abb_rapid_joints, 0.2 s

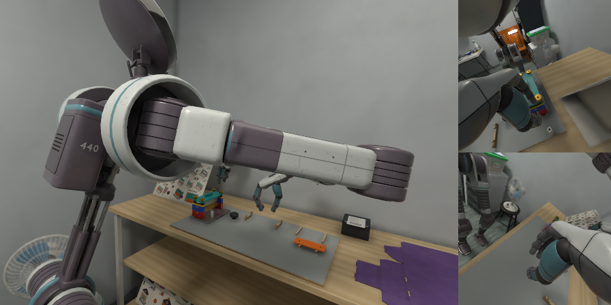R joints 94 51 -87 104 -66 68 112, 593 -135 177, 0 0 -100, -38 93 0, 31, tips 21 32 153, 34 83 155, 9 84 154. L joints 109 27 -111 55 115 -111 -140, 756 300 180, -5 22 -97, 99 17 -1, 16, tips 21 -33 153, 23 -84 155, 9 -54 93. Torso joints 512. Camera -242 -659 550, 73 67 -14, 68 -73 4
T_ROB_R: MoveAbsJ [94.4,51.4,-86.7,104.0,-66.3,67.6,112.3], vmax, fine, tool0;
T_ROB_R: g_MoveTo 30.8;
T_ROB_R: Set_thumb [21.4,32.1,153.0];
T_ROB_R: Set_index [33.8,83.1,154.6];
T_ROB_R: Set_middle [9.2,83.5,154.3];
T_ROB_L: MoveAbsJ [108.7,27.2,-111.4,54.7,115.4,-110.7,-139.9], vmax, fine, tool0;
T_ROB_L: g_MoveTo 15.6;
T_ROB_L: Set_thumb [21.2,-33.0,153.0];
T_ROB_L: Set_index [23.0,-83.6,154.9];
T_ROB_L: Set_middle [8.8,-54.4,92.9];
Set_torso [512.3];

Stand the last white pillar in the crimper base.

T_ROB_R: MoveAbsJ [94.5,51.4,-86.6,104.0,-66.3,67.6,112.3], vmax, fine, tool0;
T_ROB_R: g_MoveTo 31.2;
T_ROB_R: Set_thumb [22.0,31.9,153.0];
T_ROB_L: MoveAbsJ [105.6,23.5,-113.0,46.5,113.4,-109.4,-144.5], vmax, fine, tool0;
T_ROB_L: g_MoveTo 15.7;
T_ROB_L: Set_thumb [21.3,-32.9,153.0];
T_ROB_L: Set_index [23.0,-83.5,154.9];
T_ROB_L: Set_middle [8.7,-54.3,92.7];
